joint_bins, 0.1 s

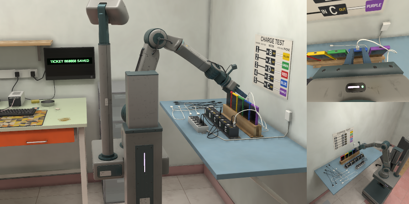R joints 63 12 -20 114 -60 4 68, 124 -591 195, -1 -80 -61, -100 1 0, 24. Torso joints 410. Base. Camera -1716 241 670, 95 -18 -25, -18 -98 0

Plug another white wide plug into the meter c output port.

152 123 153 126 162 135 96 46 128 128 128 128
